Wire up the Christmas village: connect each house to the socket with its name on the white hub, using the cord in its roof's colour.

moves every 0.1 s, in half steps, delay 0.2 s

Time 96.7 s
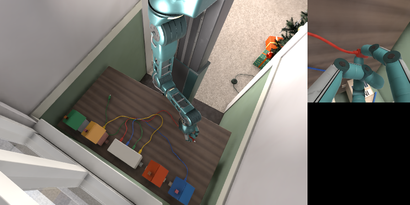C566 R552754309530587461552450431022t500530606i512507654m488507654e509698376

R459500478499538502500
R459500478500538500500
R457502477500538500500
R457502477500538500500
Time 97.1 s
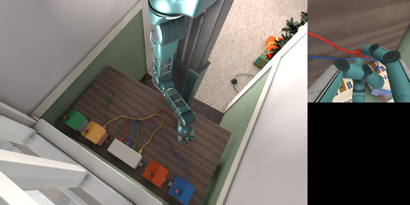C566 R543753304519586453532449420022t500530606i512507654m488507654e509697377

R458502475500538500500
R458502475500538500500
R458504475500538500500
R458504475502538501500
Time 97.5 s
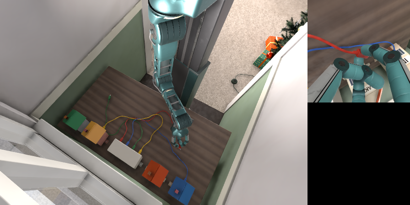C566 R534753300506586449509449414022t500530606i512507654m488507654e510698376

R460504474502538501500
R460502474500538500500
R458504475500538500500
R458502475499538502500
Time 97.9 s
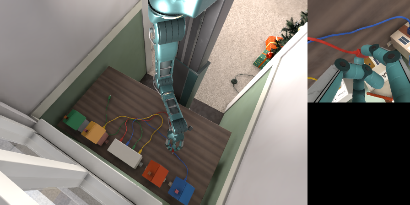C566 R525753294492586450486450415022t500530606i512507654m488507654e512698372

R460502474499536502500
R461500472497532500500
R466502471499524502500
R472502474499516502500
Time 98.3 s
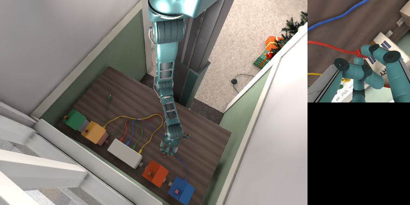C566 R516753289479586454464449422022t500530606i512507654m488507654e512697367

R483502482
hold
R500500500500500500500
hold
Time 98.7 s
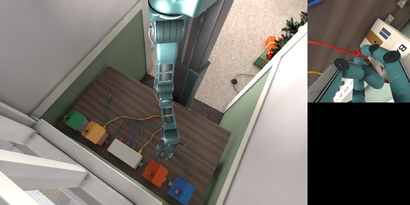C566 R510753284472586456455448427022t500530606i512507654m488507654e512697362

R501504498
R502512494501500498500
R504518488502500497500
R506526482505502496500
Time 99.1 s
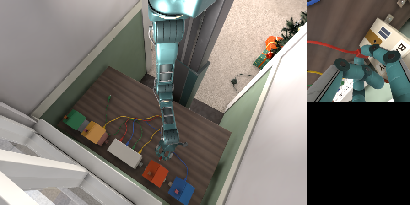C566 R510753284472586456455448427022t500530606i512507654m488507654e512697362

R507530478506502495500
R506526476
R502518481504500498500
R500510487
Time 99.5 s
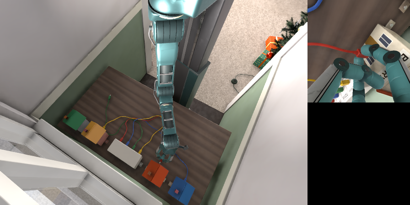C566 R511758281474588459453452426022t500530606i512507654m488507654e513696357

R497504490501500498500
R495502494
R495500494
R495502494
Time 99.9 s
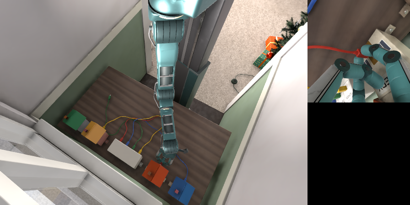C566 R512760278475589461452454425022t500530606i512507654m488507654e513695353

R495502494
R495502491
R495502491
R493502489
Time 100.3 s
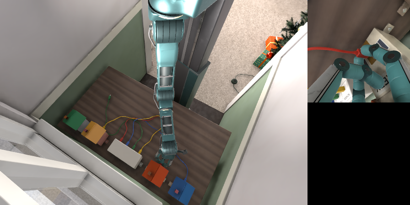C566 R511760276475589461452454425022t500530606i512507654m488507654e513695351

R493502487
R491502483
R489504481t500499497i496498498m505497497
R489504479i494497498m507496496
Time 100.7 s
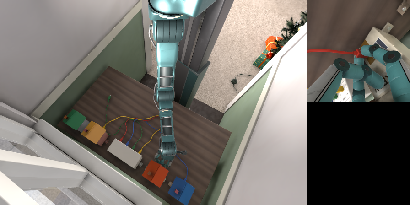C566 R510760276475589462452454425021t500530606i511506653m488507654e512694350

R488502476i492496497m510494495
R485502473i491495496m513493493
R484504472i489494496m512493494
Rt500500501
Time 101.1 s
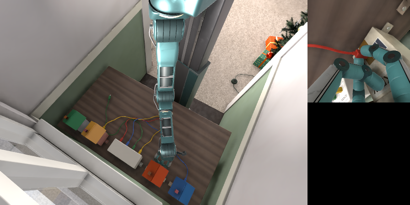C566 R509760275476589462452455424021t500529603i511506653m488507653e512694348

R489504481
R493502489
R500502497
R498504499
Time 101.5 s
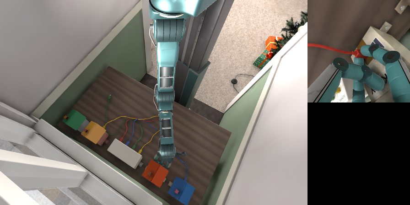C566 R509760274476589462452455424020t500529604i511506654m488507653e512694347

hold
R497502498
hold
Rt500500499i506504500m494504500
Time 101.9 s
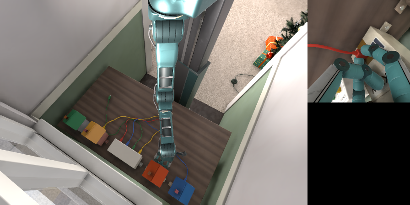C566 R509760274476589461452454425021t500529604i511506654m488507653e512694349

hold
Rt500500501m494504499
Ri508504500m494503500
Ri503502499m498501500
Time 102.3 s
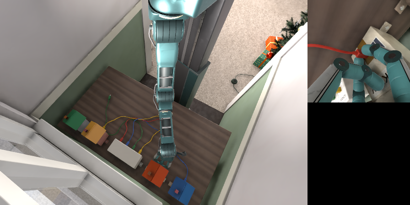C566 R509760274475589461452454425025t500529603i514508654m485509653e512694349

Rt500500502i501501499
Ri499499499
hold
Ri500500499
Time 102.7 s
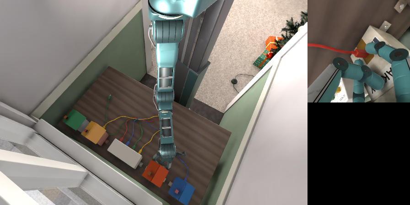C566 R509760274475589461452454425033t500529605i519511653m481511653e512694349

hold
hold
R509486515496500502500m500500499
R515468532494502505500
R508466549494514505500
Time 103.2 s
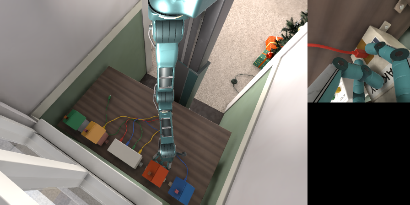C566 R509760274475589461452454425032t500529607i519511652m481511653e512694349

R489474557495526504500
R471488556497534500500
R462498552500538500500
R458502548500540500500
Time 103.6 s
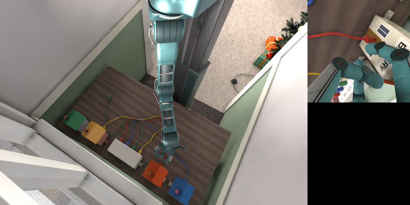C566 R509753284468586461445449433032t500529606i519511652m481511652e512696359

R458502548502540501500
R456504550502540501500
R456504550500540500500
R458502548499540502500
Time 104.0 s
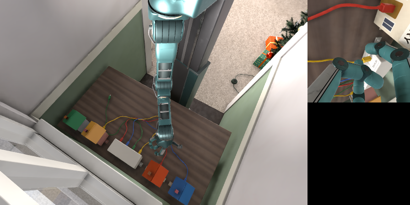C566 R500753294458586471429450451032t500529607i519511652m481511652e511697367

R458502548499540502500
R456502547500540500500
R456502547500540500500
R456502547502540501500
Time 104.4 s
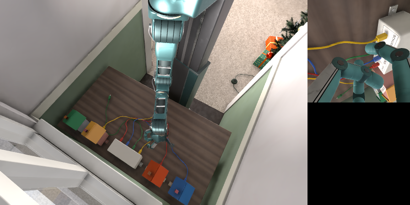C566 R491753305452586484418449473032t500529607i519511652m481511652e511698374

R456500547500540503500
R455500548502540501500
R455502548500540500500
R453502547500540500500
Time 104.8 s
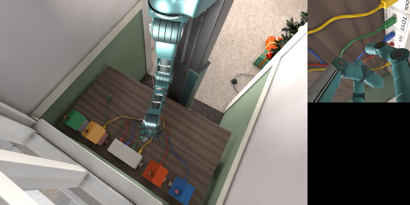C566 R482753315449586498414449497032t500529607i519511652m481511652e513697379

R453502547500540503500
R453502547500538503500
R453502547502538501500
R453502547500540500500
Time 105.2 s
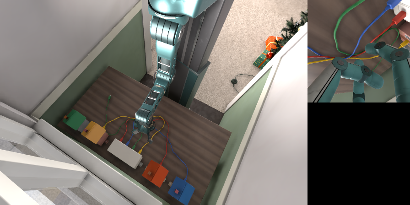C566 R472753325450586513417449521032t500529607i519511652m481511652e515697381

R453502547500540500500
R452502549502540501500
R450502548502540501500
R450504548500540500500
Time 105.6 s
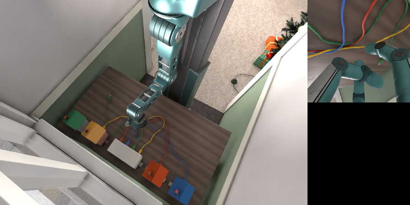C566 R463753335456586526426449544032t500529607i519511652m481511652e516697380

R452504549500540500500
R450504548500540500500
R451504550500540500500
R449506549499538502500
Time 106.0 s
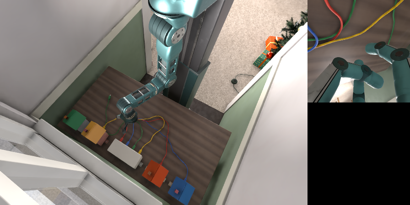C566 R453753346466586537441450563032t500529607i519511652m481511652e515697376

R451506550500538500500
R451506550500540500500
R451506550498540499500
R451508550497540500500
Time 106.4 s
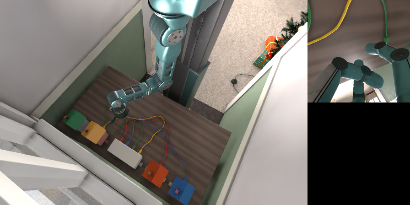C566 R443754356478587544460450577032t500529607i519511652m481511652e510698372

R448508551497538500500
R450510552496538499500
R451510550494538501500
R452512549494538501500
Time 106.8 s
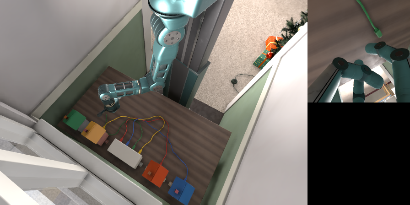C566 R433755367491588547483452586032t500529607i519511652m481511652e501697370

R456514547494536501500
R465516539494528501500
R476516527496518502500
R487512513497510500500
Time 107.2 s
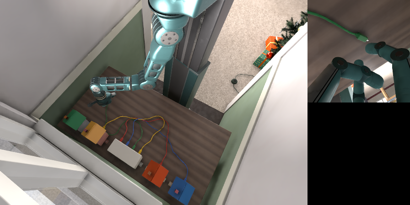C566 R424758377504590544506456590032t500529607i519511652m481511652e490695371

hold
hold
hold
hold
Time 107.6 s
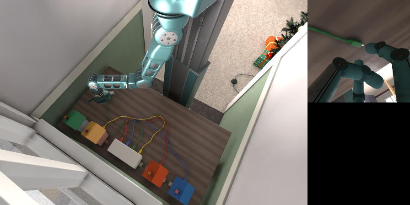C566 R422759379507591542512458590032t500529607i519511652m481511652e486694372

R498516499
R500530497500502503500
R500536497
R501532498
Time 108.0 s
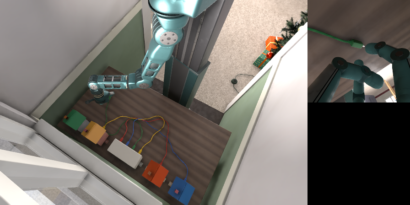C566 R422761379506591542512458590032t500529607i519511652m481511652e486694372

R500526500500500500500
R500520500
R498512499
hold
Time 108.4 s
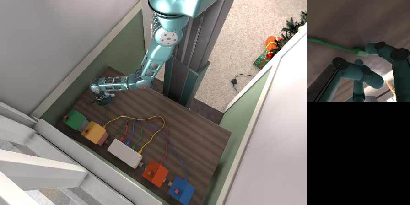C566 R422767379506590542513457589032t500529607i519511652m481511652e486694372

hold
hold
Ri493496501m507496501
hold
hold
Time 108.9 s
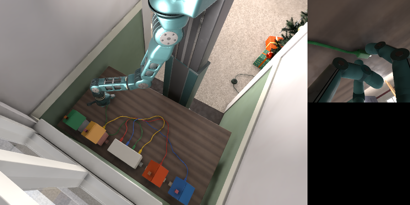C566 R422768378506591542513458590032t500529607i519511652m481511652e485693372

Ri494496499m506496499
Ri493496498m507496498
Ri490494497m509495498
Ri489494496m509495497
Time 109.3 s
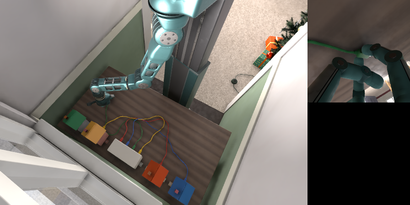C566 R422767378506591542513458590023t500529607i513507654m487507654e485693372

Ri488493495m511494496
Ri486492492m513492493
Rm514492492
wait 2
R500480500500498500500
R498456499500494500500
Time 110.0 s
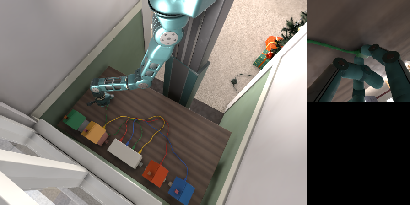C566 R422767378506591542513457590021t500529607i512507654m488507654e485693372

R494452495503482500500
R493464489504470498500
R490476487506462499500
R489484489507460501500
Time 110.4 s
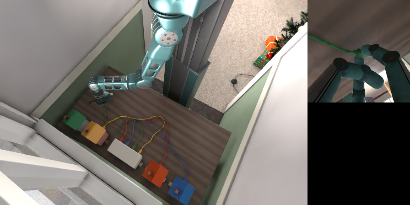C566 R421761378504590543508457590021t500529606i512507654m488507654e486694372

R489490491507460501500
R487490490504462501500
R489492489504462501500
R490494490504460501500
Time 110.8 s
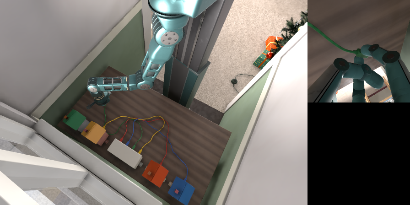C566 R419756376491588546484453587021t500529607i512507654m488507654e487694371

R489496491504460501500
R489496491503462500500
R489496491502462501500
R489496491502460501500
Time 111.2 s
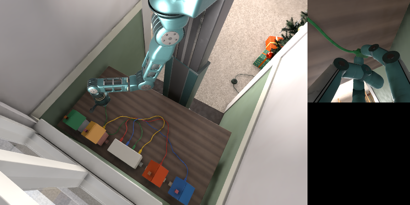C566 R416754374478587544461451578021t500529606i512507654m488507654e488694370

R488498493502460501500
R486498492502460501500
R488500493502460501500
R488500493500460500500
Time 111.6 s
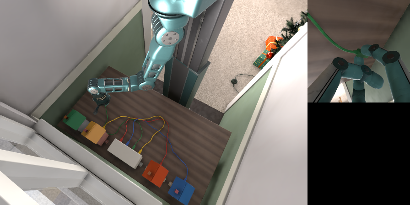C566 R413753372466586537442449563021t500529607i512507654m488507654e488694370

R486500495500460500500
R485500493500462500500
R485502493502462501500
R485502493500460500500
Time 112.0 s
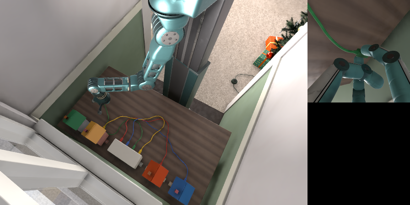C566 R411753370456586526426449544021t500529607i512507654m488507654e488694370

R486502495500460500500
R486502495500460500500
R486502495500460500500
R484502495500460500500
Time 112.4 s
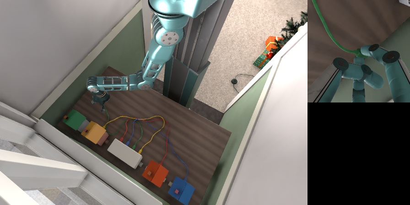C566 R407753368450586513417449522021t500529606i512507654m488507654e487694371

R485504493500460500500
R483504492501460498500
R484504495501460498500
R482502494500460500500
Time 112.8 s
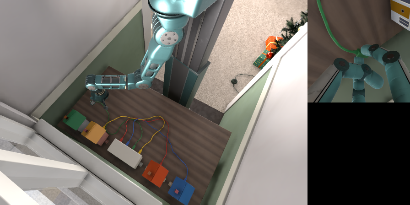C566 R404753367449586499414449498021t500529607i512507654m488507654e485693371

R482502494500462500500
R482502494500460500500
R482504494500460500500
R482504494500460500500
